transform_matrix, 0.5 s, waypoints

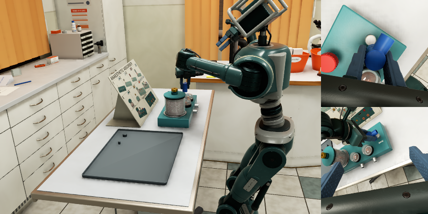R 286 -315 333, 67 32 -67, 4 -92 -39, 110. L 461 -188 115, 12 -22 -97, -87 -50 1, 29. Base. Camera -91 1487 659, 37 -86 -35, -92 -38 -4
right matrix: 0.744 0.041 0.667 0.286 -0.233 -0.919 0.316 -0.315 0.626 -0.391 -0.675 0.333; gripper: 0.110
left matrix: 0.481 -0.869 0.117 0.461 -0.841 -0.495 -0.219 -0.188 0.248 0.007 -0.969 0.115; gripper: 0.029
base: 0.000 0.000 0.000

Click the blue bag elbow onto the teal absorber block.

right matrix: 0.744 0.040 0.667 0.287 -0.234 -0.919 0.317 -0.315 0.626 -0.391 -0.675 0.333
left matrix: 0.480 -0.869 0.118 0.478 -0.841 -0.495 -0.219 -0.199 0.248 0.006 -0.969 0.109; gripper: 0.000
